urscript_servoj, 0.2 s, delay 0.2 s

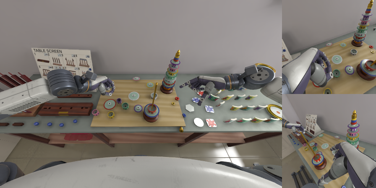R joints 26 87 -30 118 134 -50 -1, 404 -236 242, -35 66 -66, 89 46 -1, 72, tips 15 -12 123, 15 105 124, 7 44 75, -10 40 67, -21 39 60. L joints 62 71 -64 137 61 -56 75, 441 148 209, -4 -47 -88, -100 8 0, 0, tips 18 -39 106, 20 -51 107, 7 -44 68, -10 -41 61, -22 -40 55. Torso joints 675. Base. Head 0 52. Camera 125 0 599, 62 0 -79, 0 -100 0
servoj([0.4465, 1.5181, -0.5275, 2.0642, 2.3437, -0.8694, -0.0104]) # right
rq_move(64) # right
set_thumb([0.015, -0.012, 0.123]) # right
set_index([0.015, 0.105, 0.124]) # right
set_middle([0.007, 0.044, 0.075]) # right
set_ring([-0.010, 0.040, 0.067]) # right
set_little([-0.021, 0.039, 0.060]) # right
servoj([1.0767, 1.2311, -1.1115, 2.3904, 1.0619, -0.9849, 1.3007]) # left
rq_move(255) # left
set_thumb([0.018, -0.039, 0.106]) # left
set_index([0.020, -0.051, 0.107]) # left
set_middle([0.007, -0.044, 0.068]) # left
set_ring([-0.010, -0.041, 0.061]) # left
set_little([-0.022, -0.040, 0.055]) # left
set_torso([0.675])
set_base([0.000, 0.000, 0.0000])
set_head([0.0024, 0.9075])

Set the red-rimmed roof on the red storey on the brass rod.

servoj([0.4472, 1.5173, -0.5274, 2.0646, 2.3420, -0.8696, -0.0083]) # right
set_index([0.015, 0.106, 0.124]) # right
servoj([1.0050, 1.2576, -1.1351, 2.3612, 0.9720, -0.9215, 1.3241]) # left
rq_move(230) # left
set_thumb([0.017, -0.026, 0.108]) # left
set_index([0.018, -0.068, 0.108]) # left
set_middle([0.006, -0.043, 0.073]) # left
set_ring([-0.010, -0.040, 0.064]) # left
set_little([-0.022, -0.040, 0.057]) # left
set_base([0.000, 0.000, 0.0001])
set_head([0.0034, 0.9076])
